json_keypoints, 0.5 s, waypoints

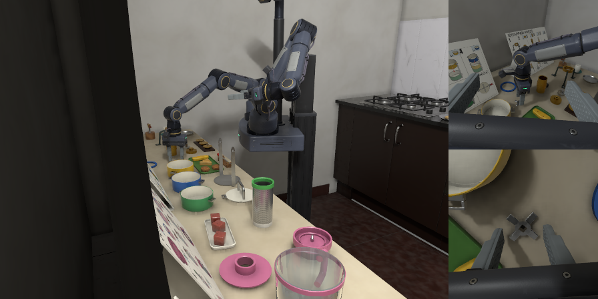R 490 230 32, 0 0 -100, 99 -17 0, 50. L 187 389 361, 89 -44 -13, -45 -90 0, 110. Base. Camera 209 1755 572, 3 -95 -31, -100 -2 -3
{"right": {"points": [489.8, 229.9, 152.4, 455.2, 235.9, 32.4, 524.1, 224.1, 32.3]}, "left": {"points": [80.4, 442.5, 377.2, 157.9, 331.3, 361.0, 215.9, 447.6, 361.4]}, "base": [0.0, 0.0, 0.000]}

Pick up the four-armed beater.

{"right": {"points": [489.4, 230.7, 147.6, 454.8, 237.0, 27.7, 523.8, 225.1, 27.6]}, "left": {"points": [80.4, 442.7, 377.1, 157.9, 331.5, 360.9, 215.9, 447.9, 361.4]}}
